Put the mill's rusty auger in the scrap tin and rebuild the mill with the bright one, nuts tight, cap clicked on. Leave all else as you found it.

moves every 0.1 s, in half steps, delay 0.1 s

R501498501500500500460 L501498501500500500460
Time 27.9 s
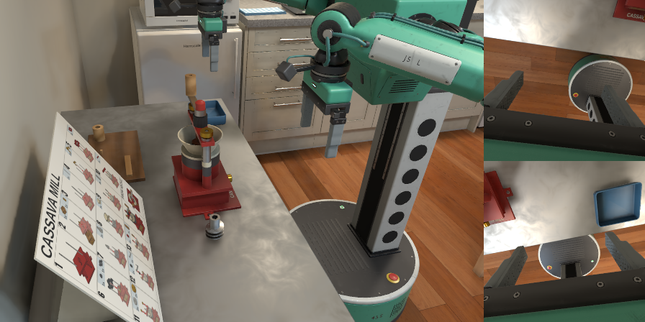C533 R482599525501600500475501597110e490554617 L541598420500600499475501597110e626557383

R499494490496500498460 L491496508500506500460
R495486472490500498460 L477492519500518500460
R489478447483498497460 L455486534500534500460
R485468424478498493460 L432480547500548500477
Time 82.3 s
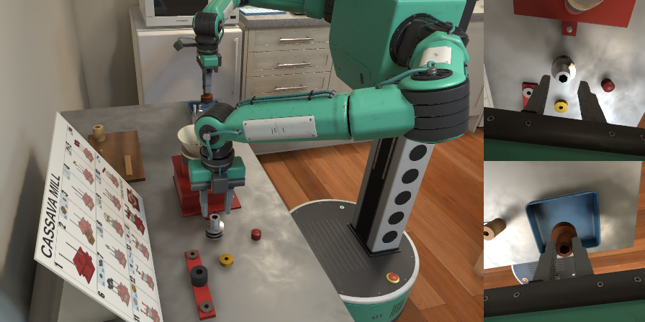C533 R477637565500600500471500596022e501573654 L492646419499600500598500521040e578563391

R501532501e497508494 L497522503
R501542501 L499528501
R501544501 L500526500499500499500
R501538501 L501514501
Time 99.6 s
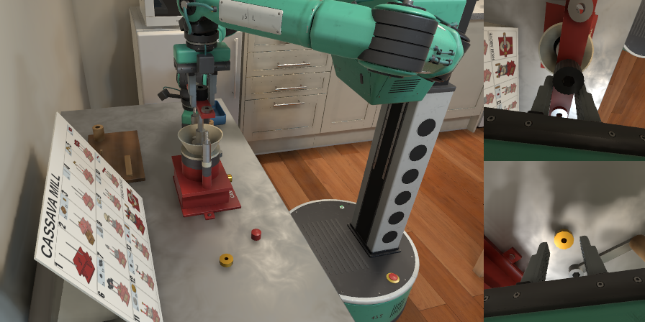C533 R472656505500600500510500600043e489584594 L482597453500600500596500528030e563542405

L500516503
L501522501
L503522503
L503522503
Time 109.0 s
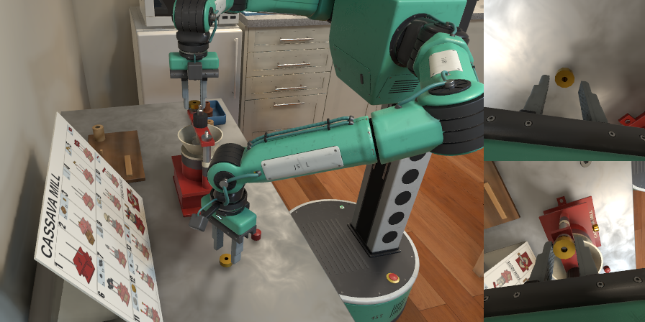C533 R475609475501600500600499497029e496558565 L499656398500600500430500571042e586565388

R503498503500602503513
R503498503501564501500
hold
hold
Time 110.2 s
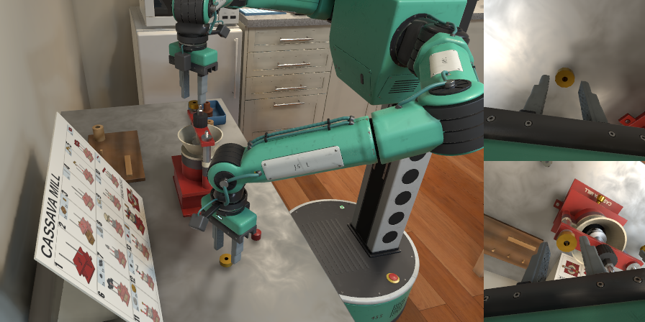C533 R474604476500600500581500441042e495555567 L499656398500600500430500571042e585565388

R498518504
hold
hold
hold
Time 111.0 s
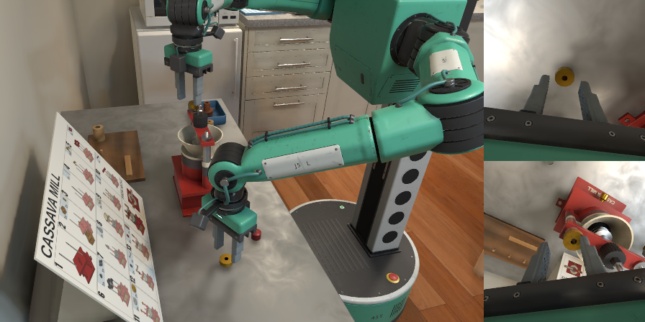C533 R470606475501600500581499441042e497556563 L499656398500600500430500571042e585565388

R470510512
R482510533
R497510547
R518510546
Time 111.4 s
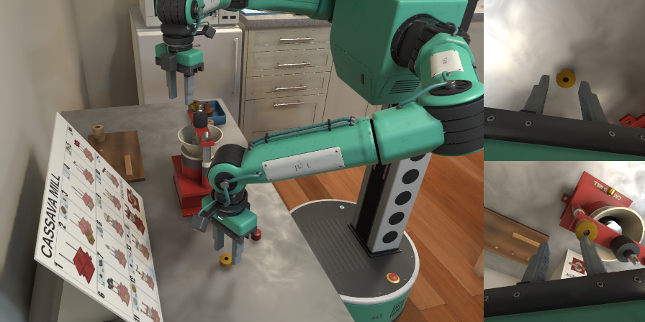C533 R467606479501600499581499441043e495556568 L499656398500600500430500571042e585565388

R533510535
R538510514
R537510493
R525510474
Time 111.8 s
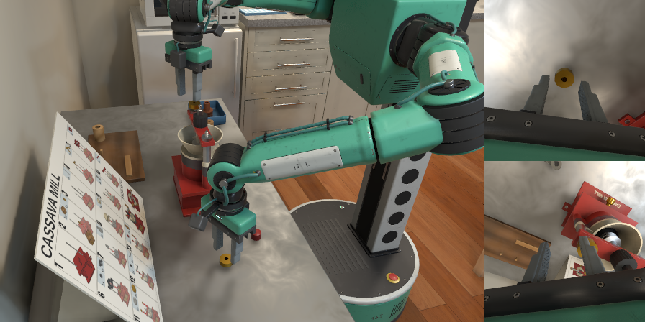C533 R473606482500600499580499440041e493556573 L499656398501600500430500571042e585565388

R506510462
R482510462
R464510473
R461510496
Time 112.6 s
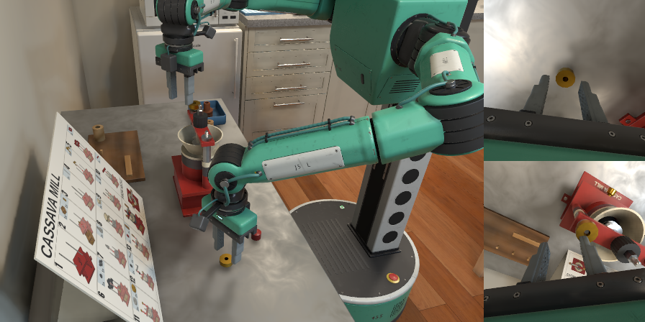C533 R467606479501600499581499441042e495556568 L499656398500600500430500571042e585565388

R533510535
R538510514
R536510494
R524510473
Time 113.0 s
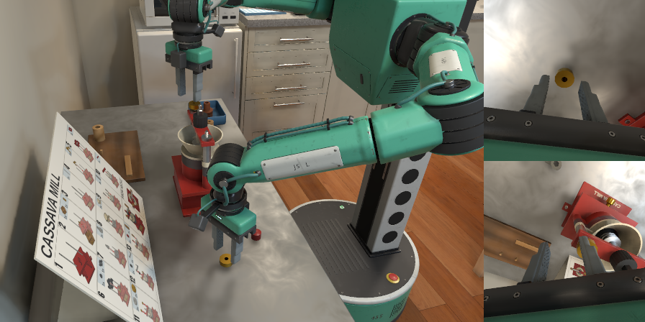C533 R472606482500600498580499440041e493556574 L499656398501600500430500571042e585565388

R506510459
R482510462
R463510474
R459510497
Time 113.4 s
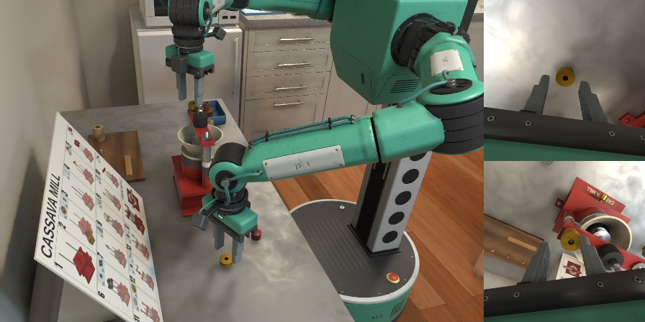C533 R470606474501600500581499441042e497556563 L499656398500600500430500571042e585566388

R468510516
R483510535
R498510545
R518510543
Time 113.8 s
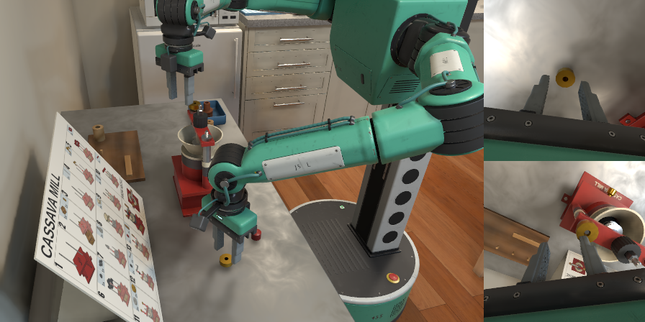C533 R467606478501600499581499441042e496557566 L499656398500600500430500571042e585565388

R533510535
R539510516
R536510494
R524510473
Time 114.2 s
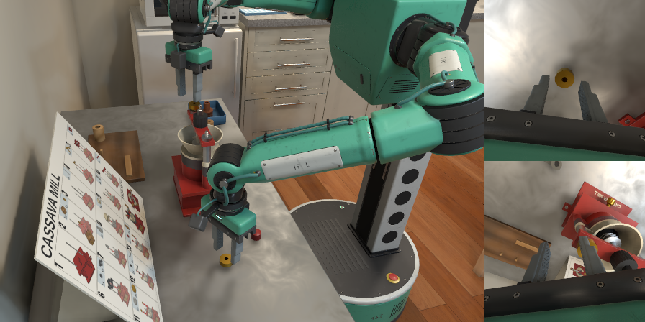C533 R473606482500600499580499440041e493556573 L499656398500600500430500571042e585565388

R506510459
R482510462
R464510473
R462510494
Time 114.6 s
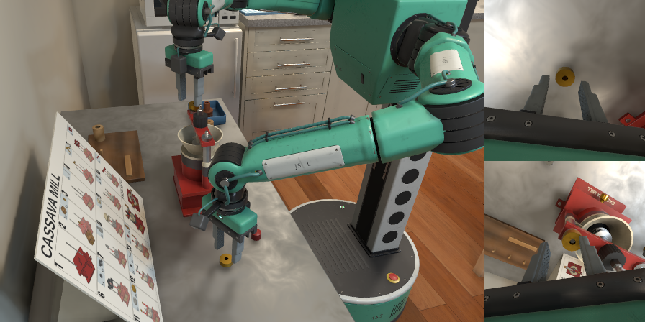C533 R471606475501600500581499441041e497556563 L499656398500600500430500571042e585566388

R468510513
R482510533
R498510545
R519510545
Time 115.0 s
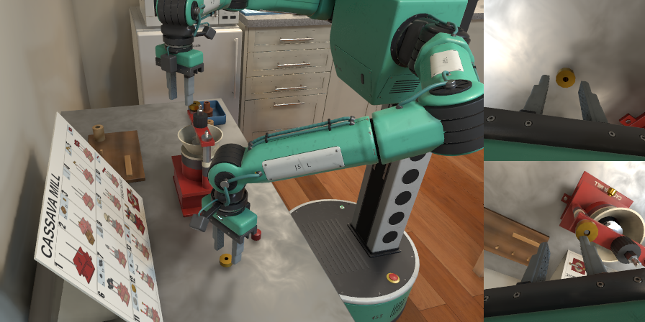C533 R467606479501600499581499441042e495556568 L499656398500600500430500571042e585565388

R533510535
R538510514
R536510494
R521510475
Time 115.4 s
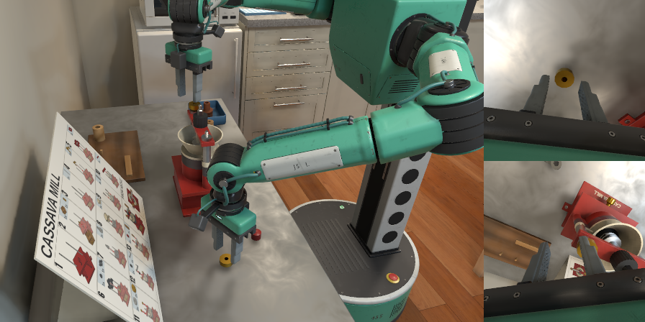C533 R473606482500600498580499440041e493556573 L499656398501600500430500571042e585565388

R504510466
R495512474
hold
hold
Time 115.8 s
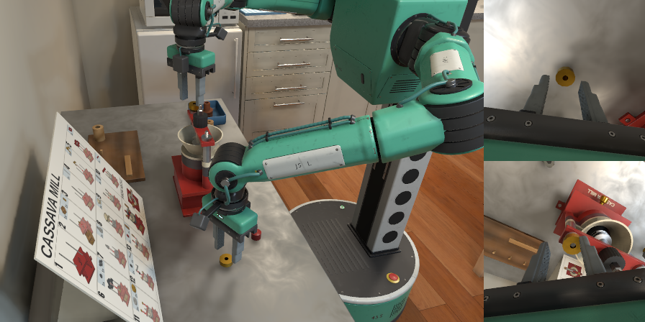C533 R473606477501600500581499441042e495556567 L499656398500600500430500571042e585565388

hold
R485510489
R470510479
R465510492
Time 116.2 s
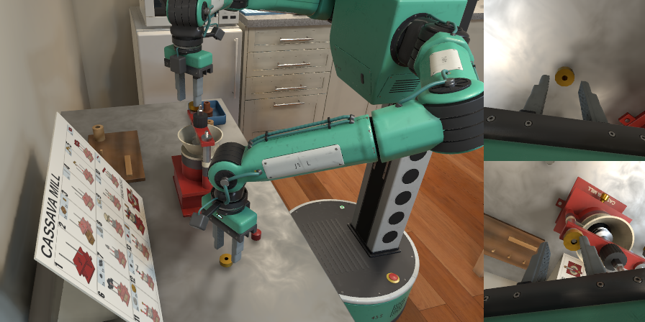C533 R470606475501600500581499441042e497557563 L499656398500600500430500571042e585566388

R468510510
R482510533
R497510547
R518510546
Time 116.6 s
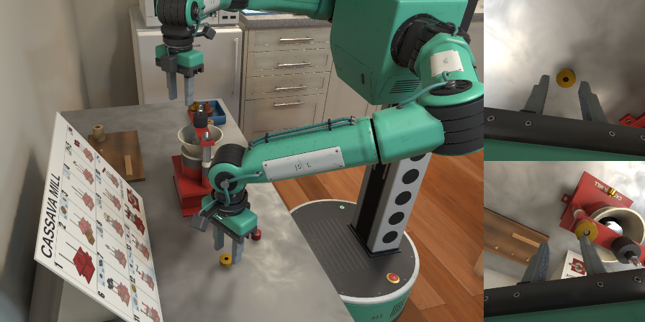C533 R467606479501600499581499441043e494557568 L499656398500600500430500571042e585565388

R533510535
R539510513
R537510493
R524510473
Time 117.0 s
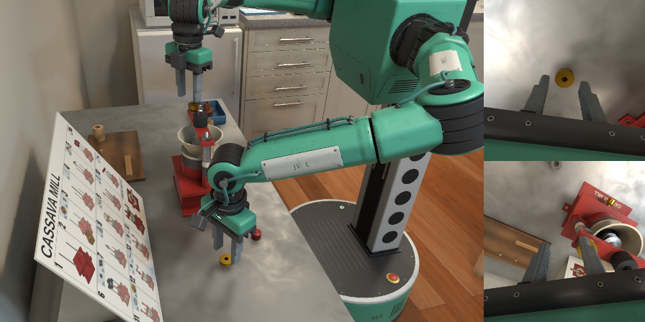C533 R473606482500600499580499441041e493556573 L499656398500600500430500571042e585565388

R504510461
R479510462
R463510474
R461510496
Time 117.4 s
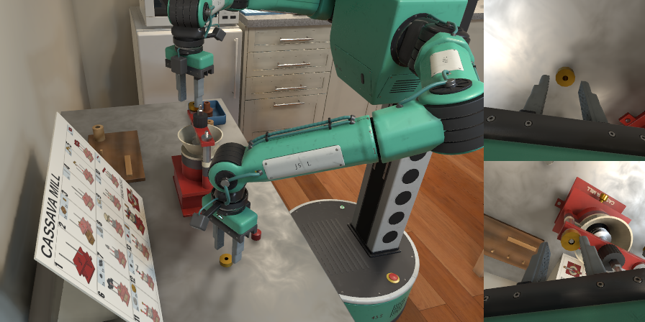C533 R470606474501600500581499441042e497557563 L499656398500600500430500571042e585566388

R468510516
R482510536
R500510547
R519510545
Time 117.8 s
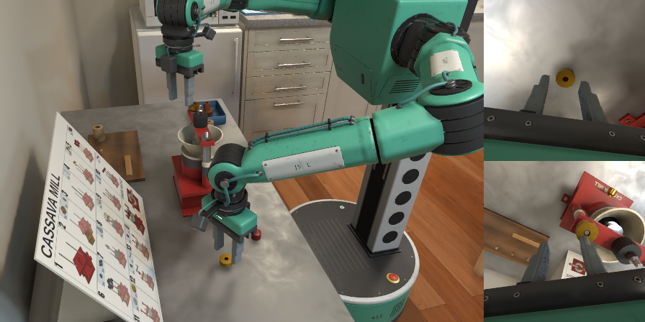C533 R467607478501600499581499441042e496557566 L499656398500600500430500571042e585565388

R533510535
R538510514
R536510494
R522510474
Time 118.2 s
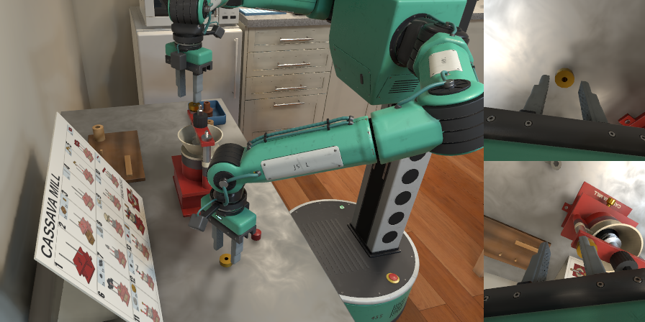C533 R473607482500600499580499440041e493556573 L499656398500600500430500571042e585565388

R506510462
R482510462
R464510473
R461510496
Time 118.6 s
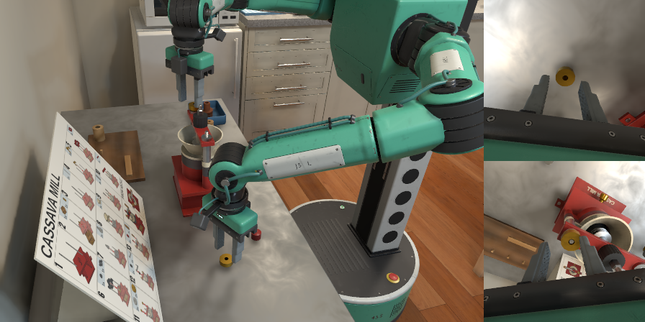C533 R471607474501600500581499441041e497557563 L499656398500600500430500571042e585566388

R465510516
R480510535
R498510548
R518510549
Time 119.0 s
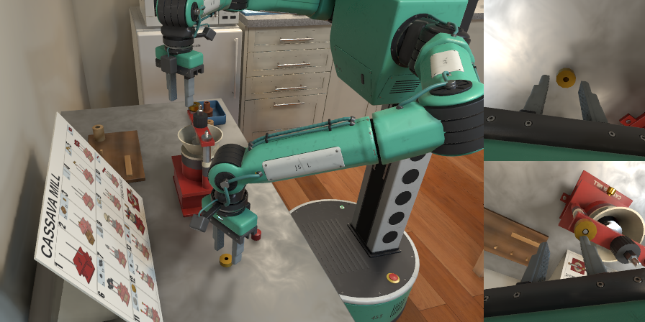C533 R467607478501600499581499441042e495557568 L499656397500600500430500571042e585565388

R534510540
R540510517
R538510494
R525510474
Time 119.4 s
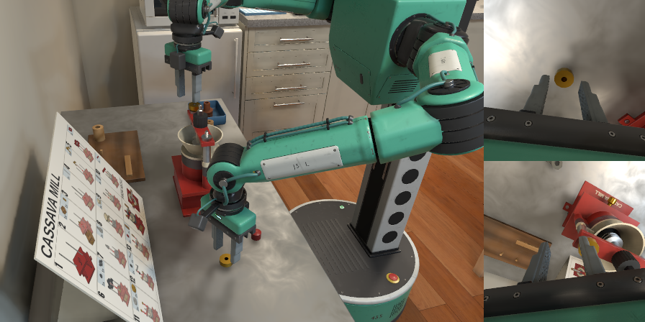C533 R472607482500600499580499440040e493556573 L498656398501600500430500571042e585565388

R510508464
R503500470
R502490485
R509488492
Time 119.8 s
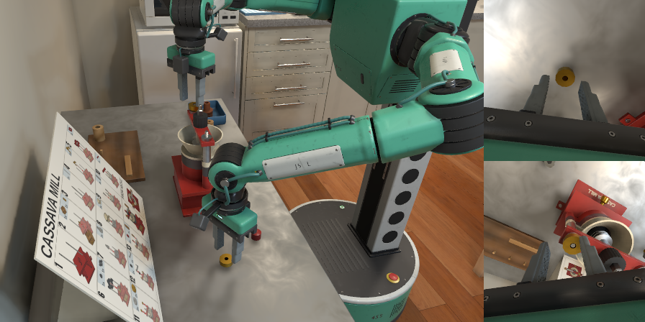C533 R474606476500600500581500441042e496556566 L499656398500600500430500571042e586566388

R516492496
R514504498
R507512499
R501516501
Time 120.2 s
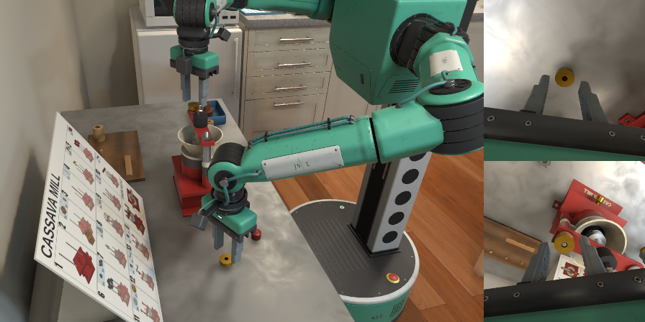C533 R476607475500600500581500441042e496556565 L499656398500600500430500571042e586565388

R500516503
R501510504
hold
hold
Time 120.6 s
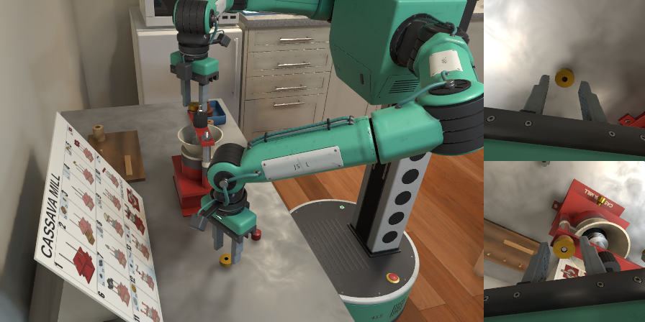C533 R476610475500600500581500441042e495558566 L499656398500600500430500571042e585565388

R501498501500500500460
R501498501500500500460
R503500503500500500460
R503498503500500500490
R503498503500500500490
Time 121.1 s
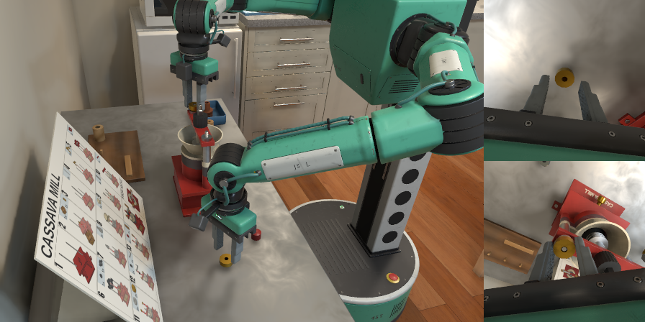C533 R475610475500600500581500441029e496558565 L499656398500600500430500571042e585565388

R503498503500500500490
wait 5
R503498503500514500500
R503498503500530500500
R503498503499536501500
R501498501499536501500
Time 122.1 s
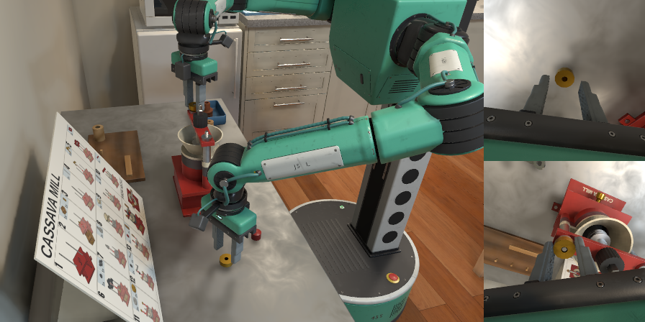C533 R475610475500600500570500428028e496557565 L499656398500600500430500571042e586565388

R501498501500536500500
R503498503500536500500
R503498503500536500500
R503498503500536500500
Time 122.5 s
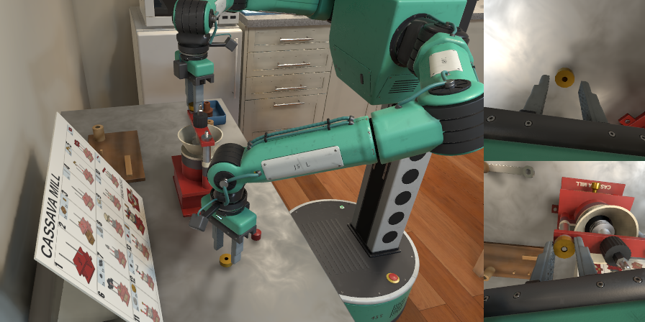C533 R475610475500600500548500412027e496557565 L499656398500600500430500571042e586565388

R503498503500528500500
R503498503500518500500
R503498503500494500500
hold
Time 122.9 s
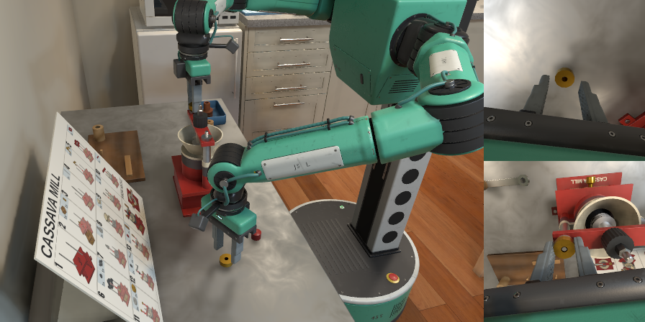C533 R475610475501600500539500408027e496557565 L499656398500600500430500571042e586565388

hold
hold
hold
R501498501500498500515 L501510501
L500522503
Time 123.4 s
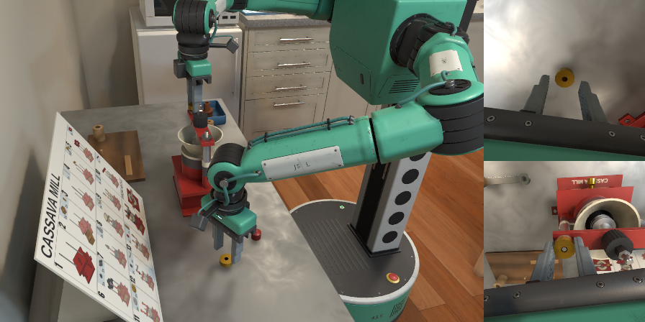C533 R475610475500600500541500409027e496557565 L499657398500600500430500571042e585566388

L500526503
L501524501
L501514501
L501504501499500501500
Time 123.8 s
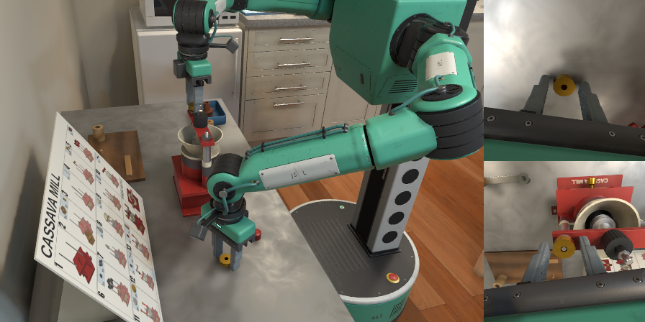C533 R475610474501600500541500409042e496557565 L499662398501600500430500571042e584568389

hold
L503496503
R501498504
hold
hold
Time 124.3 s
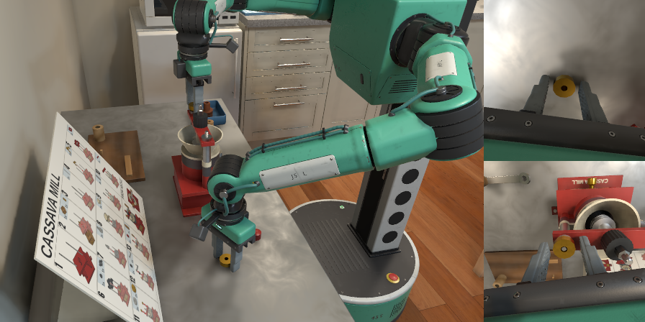C533 R475610475501600500542500409042e496557565 L499662398500600500430500571042e584568389

hold
L501498501500500500460
L501498501500500500460
L503496503500500500466
hold
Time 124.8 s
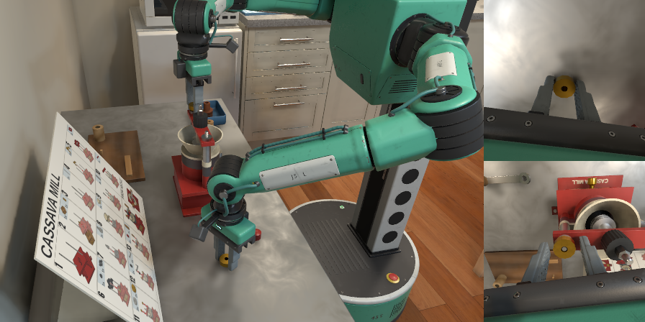C533 R475610475501600500542500409042e496557565 L499663398500600500430500571029e584568389

R503486503500498500494 L500484503
R503466503500496500500 L500464503
R504460510500490500500 L501436507500498500500
R508466520500480500500 L500410511e507466499
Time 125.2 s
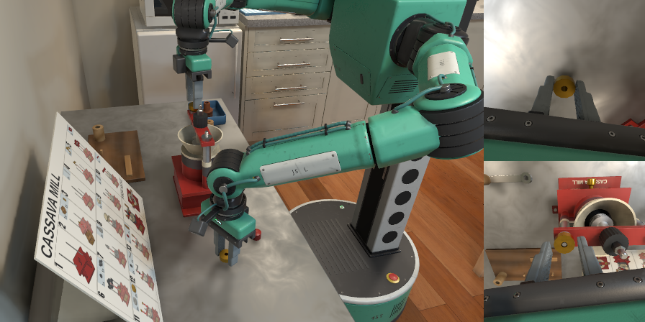C533 R476604475501600500545500411036e496554566 L498655398500600500429500571029e586566388

R510488537500466500500 L496396520500496500500e508460500
R515514557500450500500 L493394528e503462503
R517536571500440500500 L491400538500496500500e494468505
R518550576500440500500 L487402548500496500500e483464511
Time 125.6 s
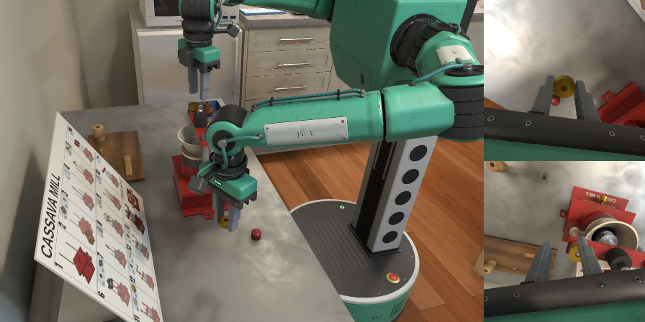C533 R478607486500600500573500431036e492555577 L497633404499600500427500569029e588557388

R521560576499442499500 L485406557500496500500
R521564573500446497500 L482414566500496500500
R518568570501448499500 L479420574499496499500
R516574564500448500500 L477426578500496497500
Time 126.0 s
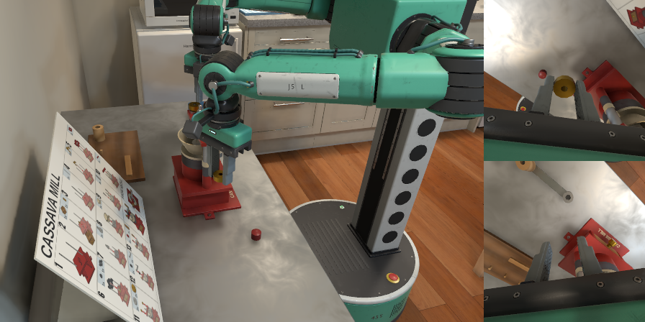C533 R482621501500600500594500467036e488563594 L493615417500600499425500566029e583550391

R516580559500448500500 L476432583501496499500e454464529
R515582552500448500500 L475438585501494501500e452462533
R512586543500450500500 L478454580
R509590530500452500500 L482476566500496500500
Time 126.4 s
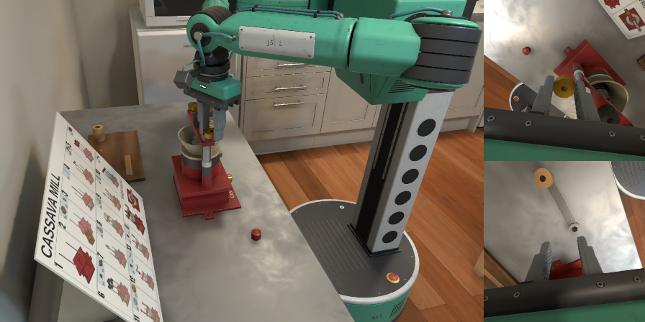C533 R485639512500600500600500506036e487573604 L487602435500600500423500564029e574542398

R506584519501458499500 L487498548
R504566510500470500500 L493520525500498500500
R501542504500484500500 L500524511
R501516501500494500500
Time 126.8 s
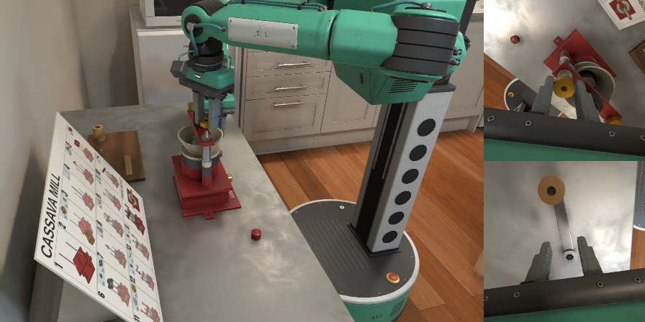C533 R486654515500600500596500529036e488581605 L485605442500600500422500562029e569543400

hold
R503496503
L501498501
hold
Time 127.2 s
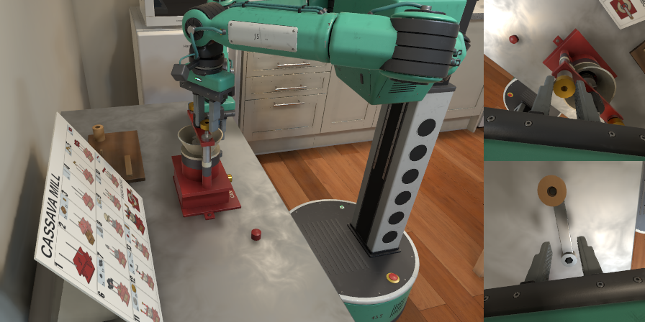C533 R486655515500600500595500530036e488581606 L485605442500600500422500562029e569543400

hold
L501500501
hold
hold
hold
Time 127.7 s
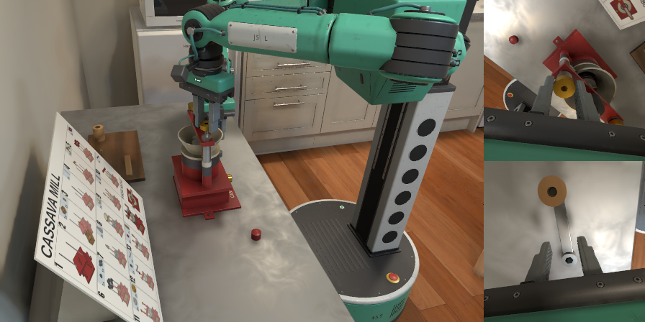C533 R486655515500600500596500530036e488581606 L485605441500600500422500562029e569543400

L503498503
L501502504
L501506504
L501508504
L503508503
L501508501
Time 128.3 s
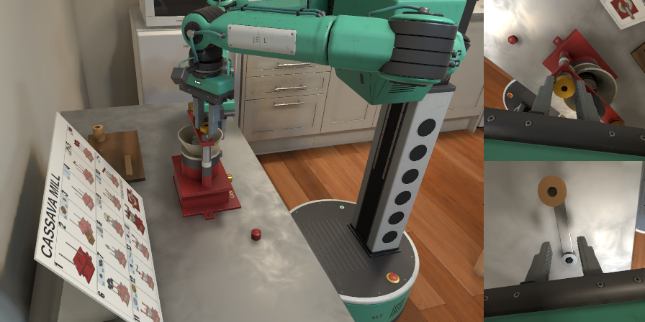C533 R486655515500600500596500530036e488581605 L485607442500600500422500562029e569544400

L501506501
L501506501
L501498501
hold
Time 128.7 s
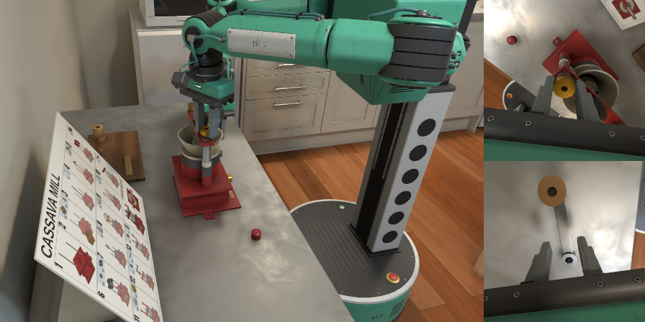C533 R486655515500600500596500530036e488581605 L485609442500600500422500562029e569545400

hold
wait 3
L501498501500546500500
L501498501500590500500
L501498501500606500500e493510501
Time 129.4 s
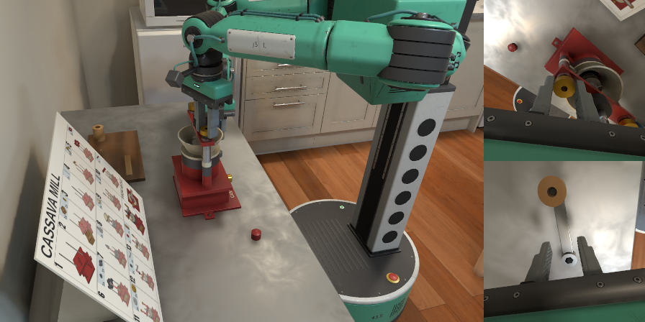C533 R486655515500600500596500530036e488581605 L485609442500600500446500584029e569546399

L501498501499608501500
L501498501499610501500
L501498501500610500500e491512502
L501498501500608500500
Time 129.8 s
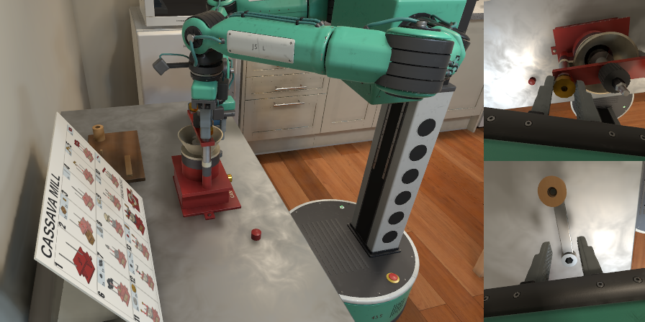C533 R486655515500600500596500530036e488581605 L485609442500600500525500597029e568548399

L500500503500608500500e496508501
L500500503500608500500
L500500503500602500513
L501500501500564500500e496504501
